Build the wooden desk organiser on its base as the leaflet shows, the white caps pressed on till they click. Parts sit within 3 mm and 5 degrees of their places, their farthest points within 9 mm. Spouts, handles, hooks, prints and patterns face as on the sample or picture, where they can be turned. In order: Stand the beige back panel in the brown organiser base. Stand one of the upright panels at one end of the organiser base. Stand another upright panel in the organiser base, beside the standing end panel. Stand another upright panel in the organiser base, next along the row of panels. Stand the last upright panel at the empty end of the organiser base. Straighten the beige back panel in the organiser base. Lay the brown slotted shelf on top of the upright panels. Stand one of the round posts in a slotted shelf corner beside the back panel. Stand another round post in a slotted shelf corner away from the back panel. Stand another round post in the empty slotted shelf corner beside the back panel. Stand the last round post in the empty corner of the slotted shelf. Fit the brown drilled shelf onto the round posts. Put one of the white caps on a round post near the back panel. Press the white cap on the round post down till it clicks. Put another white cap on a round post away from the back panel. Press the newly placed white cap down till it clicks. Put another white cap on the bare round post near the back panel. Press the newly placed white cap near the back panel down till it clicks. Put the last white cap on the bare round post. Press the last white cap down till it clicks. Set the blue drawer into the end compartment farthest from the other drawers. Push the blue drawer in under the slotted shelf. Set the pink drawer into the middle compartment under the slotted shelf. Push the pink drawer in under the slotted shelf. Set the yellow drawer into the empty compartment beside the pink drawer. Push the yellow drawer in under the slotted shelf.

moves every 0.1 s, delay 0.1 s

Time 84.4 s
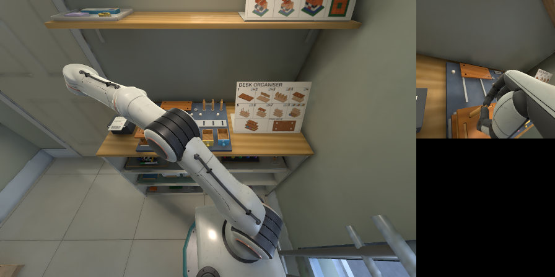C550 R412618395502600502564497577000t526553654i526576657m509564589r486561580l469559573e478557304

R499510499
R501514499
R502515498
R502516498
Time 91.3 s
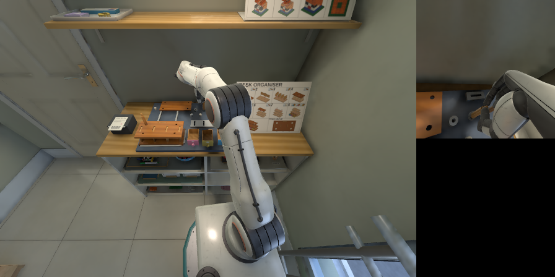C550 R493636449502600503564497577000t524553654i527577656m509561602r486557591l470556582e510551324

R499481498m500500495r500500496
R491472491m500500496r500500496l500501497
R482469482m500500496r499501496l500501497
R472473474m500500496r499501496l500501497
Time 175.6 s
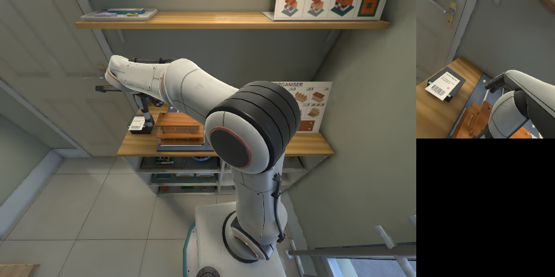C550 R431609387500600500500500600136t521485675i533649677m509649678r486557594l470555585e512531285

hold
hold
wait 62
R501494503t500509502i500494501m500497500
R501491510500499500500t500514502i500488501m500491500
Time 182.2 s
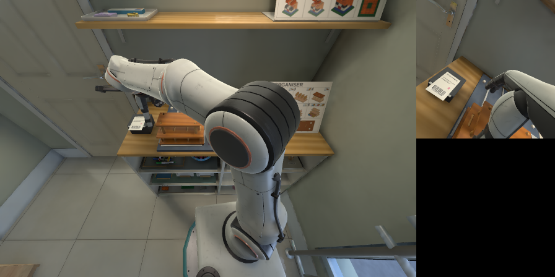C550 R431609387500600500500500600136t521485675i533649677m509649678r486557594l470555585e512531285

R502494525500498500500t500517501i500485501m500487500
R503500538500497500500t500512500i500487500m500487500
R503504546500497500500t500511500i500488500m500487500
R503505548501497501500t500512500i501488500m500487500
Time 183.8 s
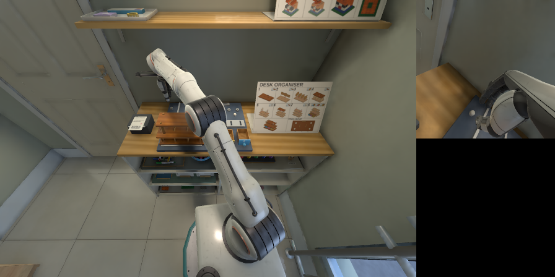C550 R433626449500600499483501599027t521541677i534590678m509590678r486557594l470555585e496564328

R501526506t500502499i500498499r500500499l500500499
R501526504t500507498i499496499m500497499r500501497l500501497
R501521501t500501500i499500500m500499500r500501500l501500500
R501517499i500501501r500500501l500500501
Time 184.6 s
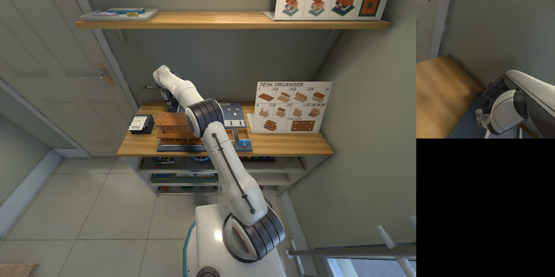C550 R434643453500600500483500599020t521546677i534587678m509587678r486557594l469555584e495568331

hold
hold
R501505500500499500500
R501511500
R502515499
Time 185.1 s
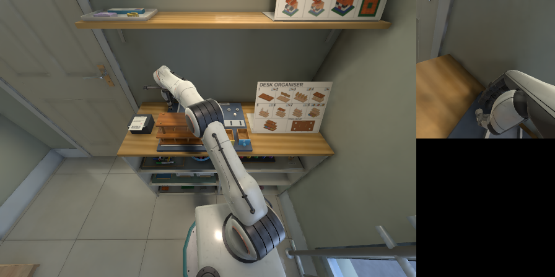C550 R434645453500600500483500598020t521546677i534587678m509587678r486557594l469555584e495568331

R502512499
R501506499
R501501500
hold
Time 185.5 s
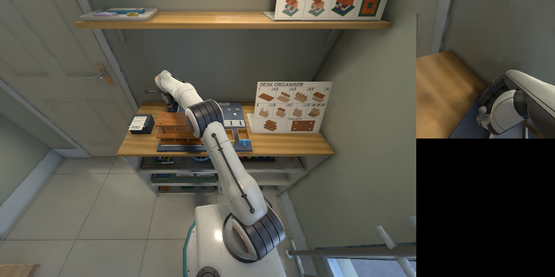C550 R434649453500600500482500598020t521546677i534587678m509587678r486557594l469555584e495569332

R501499499t500503500i500496500m500498500
Rt500505500i500494500m500495500
Rt500505500i500494499
Rt500505500i500493499m500495500
Rt500499500i500494500m499500500
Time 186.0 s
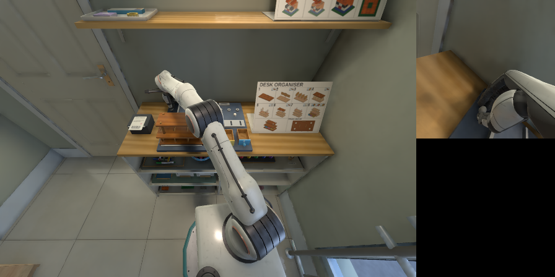C550 R434650453500600500482500598012t521549677i534582678m509584678r486557594l469555584e495569332

Rt500503499i499499500m500499499
Rt501508497i499499498m500497498r500500497l501500498
Ri499500499r500500496l501501496
Ri500498499r500500496
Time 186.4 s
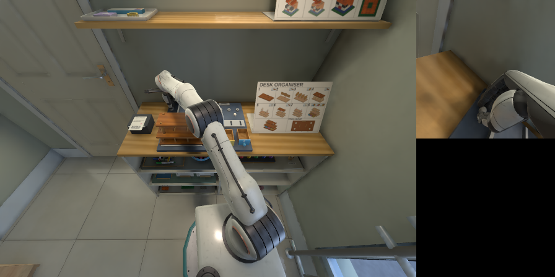C550 R434650453500600500482500598010t521550677i533580678m509583678r486557593l470556584e495569332

Rr500500496l501501496
Rr500500496l501501497
Ri499497499r500501496l501501497
Rr500501496l500501497
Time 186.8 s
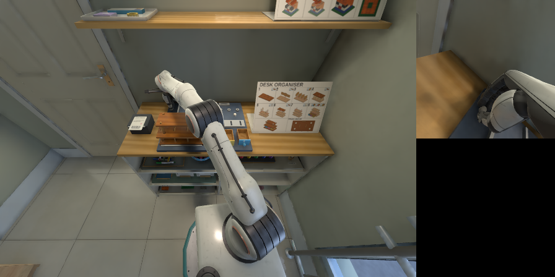C550 R434650453500600500482500598009t522551676i534580678m509583678r486557587l470557579e495569332

R501497499r500501496l500501497
R501489499m500496499r499501496l500501497
R501479498i499496499r499501497l500501497
R502465495t500507498r499501497
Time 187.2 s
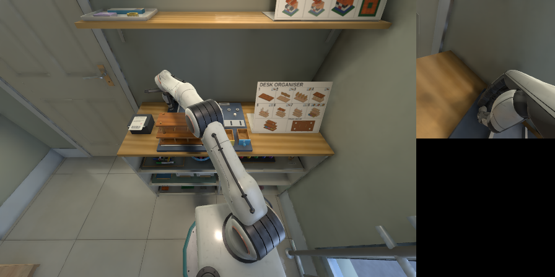C550 R434648453500600500483500598009t522551676i534580678m509583678r486558583l470558575e495569332

R502456490r500502498
R503452482t501508498m499496498l500500499
R503456474r500502499
R505459463m500495498
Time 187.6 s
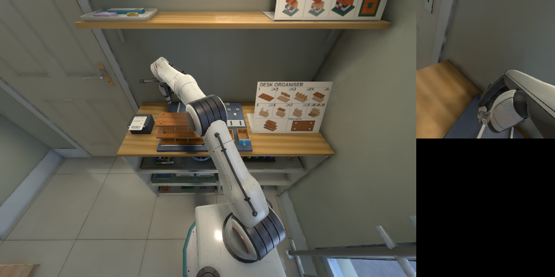C550 R434631449500600500483500598009t521551676i534580678m509583678r486560580l469559573e497561327

R506462453
R507469445
R507477442
R507480440
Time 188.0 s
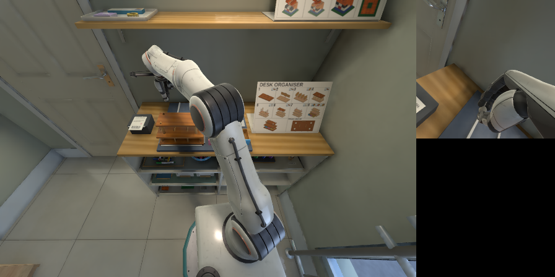C550 R436615430499600501483499598009t522551676i534580678m509583678r486561579l469559572e503544311

R507482440
R507485444
R506489452
R505496467
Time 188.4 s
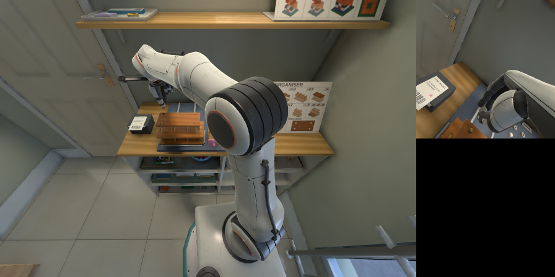C550 R438607405499600502483498598009t522551676i534580678m509583678r486561579l469559572e513532291

R503504483
R502505494
R501502498
hold
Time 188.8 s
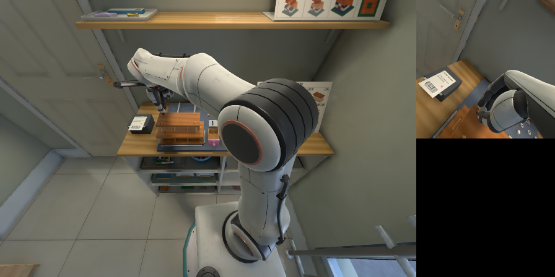C550 R439607396500600501483499598009t522551676i534580678m509583678r486561579l469559572e516530285

hold
R500503499
R500507498
R500508498
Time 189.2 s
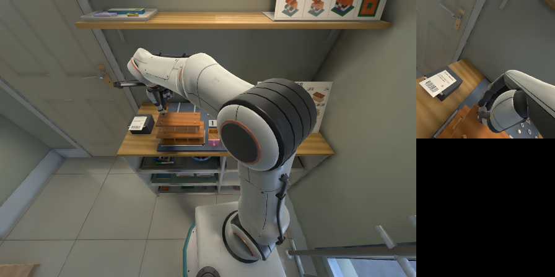C550 R439608395500600500483500598009t522551676i534580678m509583678r486561579l469559572e516530285

R501507499
R501504499
hold
hold
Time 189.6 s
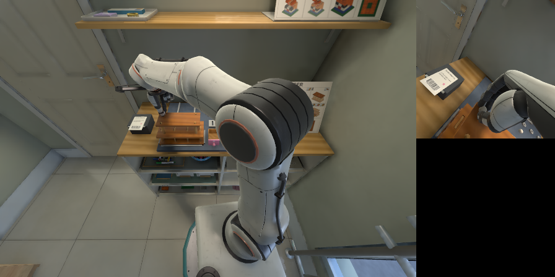C550 R439612395500600500483500598009t522551676i534580678m509583678r486561579l469559572e516530286

hold
hold
Rt500504499i500498499m500498499
Rt501500500i500499500m500499500
Rt500499500i500501500m500501500
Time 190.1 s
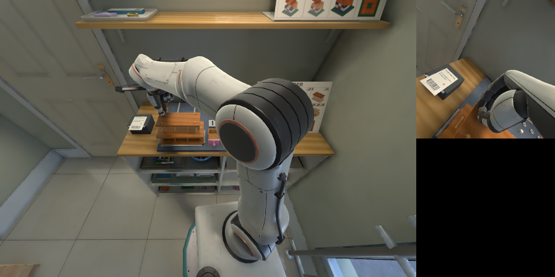C550 R438612395500600500482500598010t522550676i534580678m509583678r486561579l469559572e516530286

Rt500499500i500502500m500502500
Rt500498500i500503500m500503500
Rt500497500i500503500m500503500
Ri500503500m500503500r500500501l500500501
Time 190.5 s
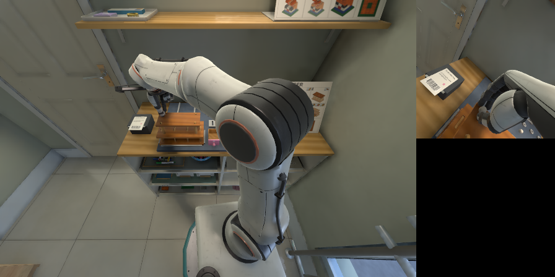C550 R438612395500600500483500598014t522548676i534583678m509585678r486561579l469559572e516530286

Ri500504500m500501500r500496504l500499502
Rr500497509l501497507
Rr500499506l501498504
R502497499r500500504l501498507
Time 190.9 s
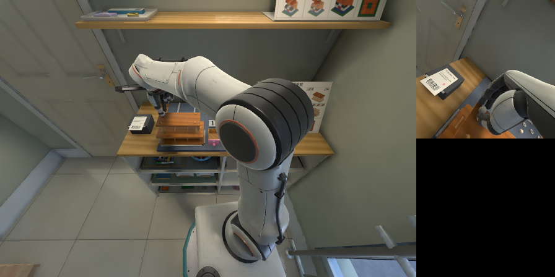C550 R438612395500600500483500598019t522546676i534587678m509587678r486557586l469557577e516530286

R502494499r500500503l501499506
R502492499
R501492499r500500503
R501494499r500500503l501500501
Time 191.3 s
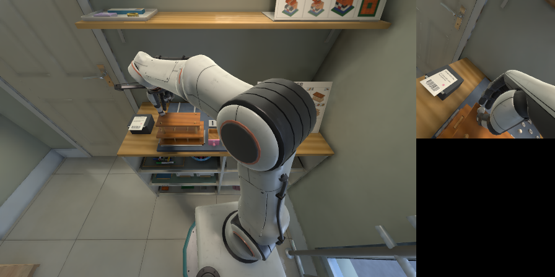C550 R439609395500600500483500598019t522546676i534587678m509587678r486558590l470555583e516530285

Rr500500503
R502498499
Rt500502500i500497500m500497500
Rt500504500i500495500m500495500
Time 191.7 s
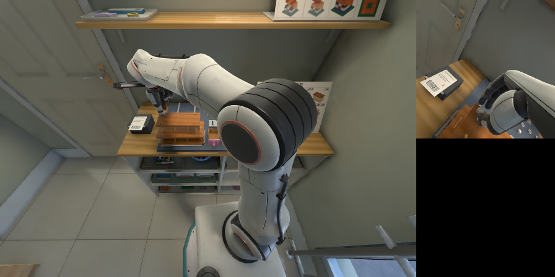C550 R439608395500600500482500598019t522546676i534587678m509587678r486558593l470555584e516530285

Rt500504500i500494500m500495500
Rt500504500i500494500m500495500
Rt499504500i500494500m500495500
Rt499504500i500494500m500495500
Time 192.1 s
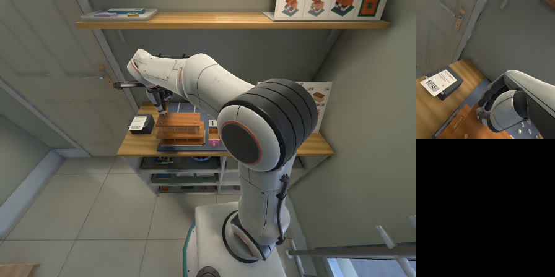C550 R439608395500600500483500598008t522551677i534580678m509580678r486558593l470555584e516530285

Rt500504500i500494500m500499500
Rt500504500
R501500499t500504500
R501505499t500504500m500501500
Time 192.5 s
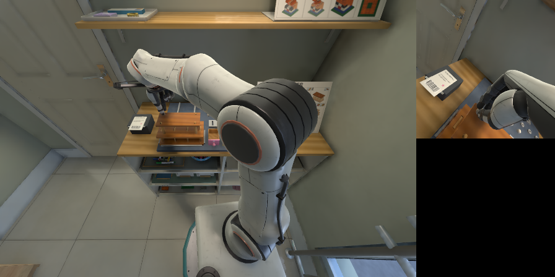C550 R439608395500600500483500598000t521556677i534573679m509579678r486558593l470555584e516530285

R502509498t501505498i499496498m499496498
R502513498r500500498l500501498
R502516498m500494498r500500497l500501497
R502515498m500495498
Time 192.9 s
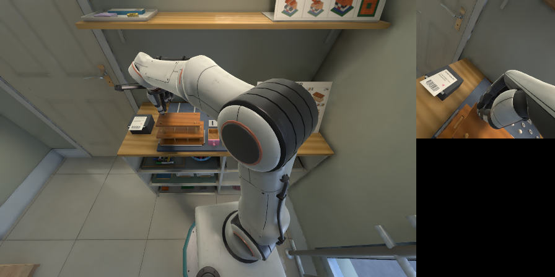C550 R439610395499600501482499598000t521558676i534572678m508580678r486558592l470556583e516530285

R502515497r500500498
hold
hold
R501511499
R501507499
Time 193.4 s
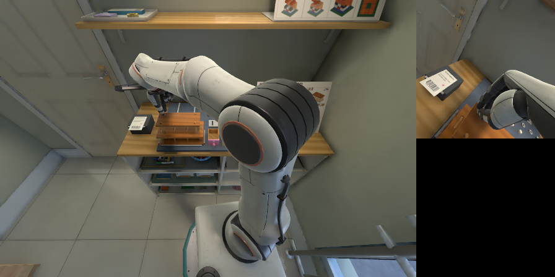C550 R439610395499600501482498598000t521558675i534572678m509580678r486558589l470556581e516530285

R501503499
R501499500t500502499i499497499m500496498l500500499
R501493500t500501500i500499500m500499500l500500499
R501487499t500500499i500501500m500501500l500500501
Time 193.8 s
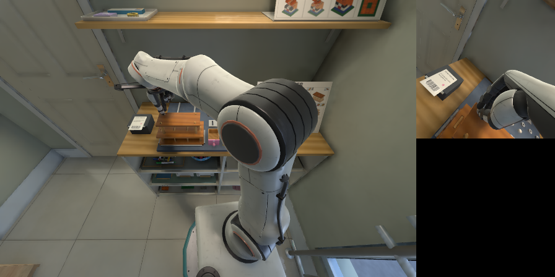C550 R439609395500600500483500598000t521558676i534572678m509580679r486558589l470556581e516530285

R501482499t500499500i500502500m500503500l500500501
R501483499t500492501i500511501m500507500r500500502l501500502
R501490499t500489501i500515501m500508499r500500503l501500502
R501496500i500511500m500505500
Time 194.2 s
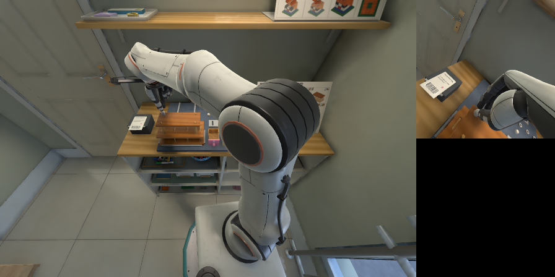C550 R439603395500600500483500598002t521556676i534576678m509582678r486557590l469556582e517530284

Rr500500502l500499502
Rr500500502
hold
hold
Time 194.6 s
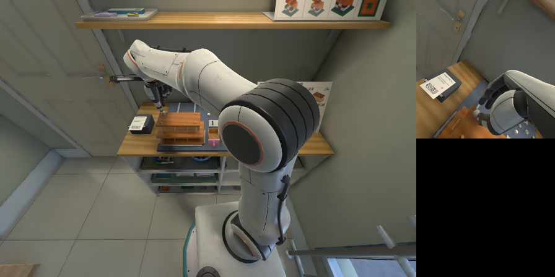C550 R439603395500600500482500598019t521547676i534587678m509587678r486557594l470555585e517530285

R502499499
hold
R502499499
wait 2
B500496500
B498484500
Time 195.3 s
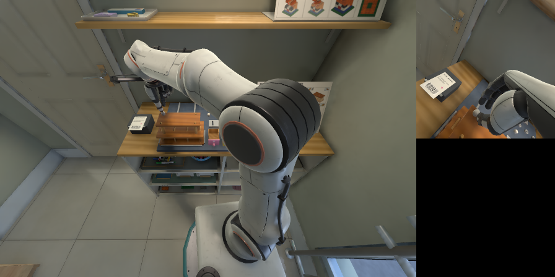C550 R439603395500600500482500598019t521547676i534587678m509587678r486557594l470555585e517530284

B496468501
B495455501
B495450501
B495453501
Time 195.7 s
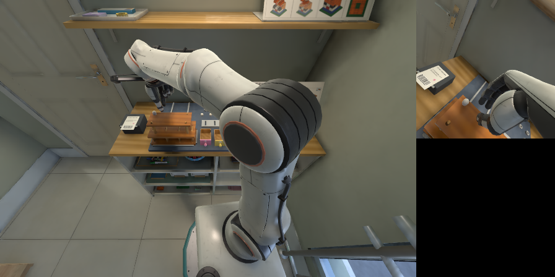C550 R440603395500600500483500598019t521547676i534587678m509587678r486557594l470555585e514530284

B496463500
B497477500
R499500499
hold
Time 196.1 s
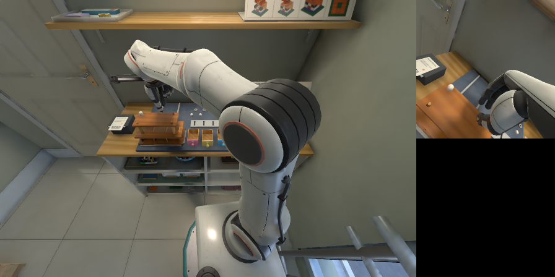C550 R439603395499600500482500598019t521547676i534587678m509587678r486557594l470555585e516530284

hold
hold
hold
hold
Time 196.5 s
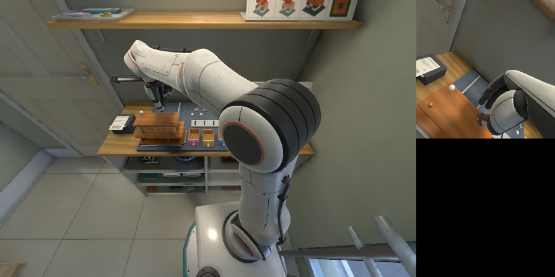C550 R439603395500600500482500598019t521547676i534587678m509587678r486557594l470555585e517530284

hold
R503495502
R506493506500502500500
R514499515500504500500
R521508525500506500500
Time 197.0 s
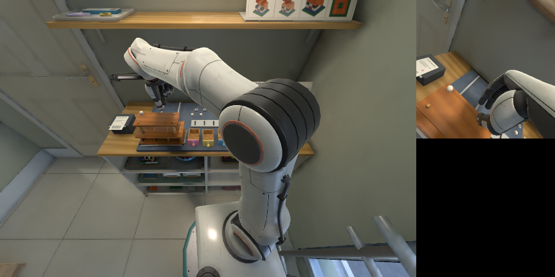C550 R440601396500600500484500599019t521547676i534587678m509587678r486557594l470555585e517530285

R528515534500509500500
R531519538501510500500
R532522539501510500500
R532522539501510500500
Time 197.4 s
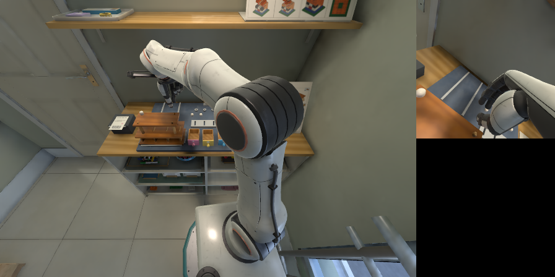C550 R451607410500600499496501600019t521547676i534587678m509587678r486557594l470555585e515532292

R531525537501510500500
R529529535501509500500
R523529528501507500500
R517527520502505500500
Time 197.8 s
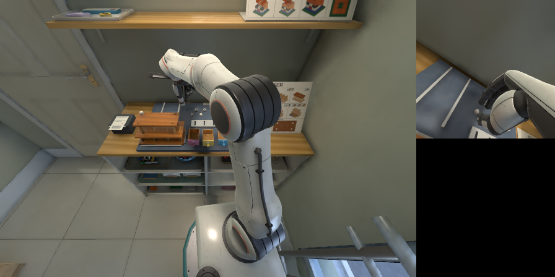C550 R464619426500600499510501600019t521547676i534587678m509587678r486557594l470555585e513537303

R512526514502504500500
R509527510501503500500
R507527507501502500500
R506527505501502500500
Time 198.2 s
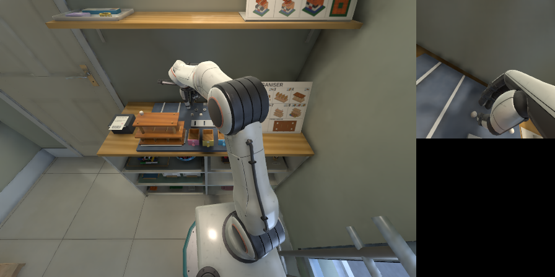C550 R470631434499600499516501599019t521547676i534587678m509587678r486557594l470555585e512540310

R503523502
R501518499
R501508499
hold
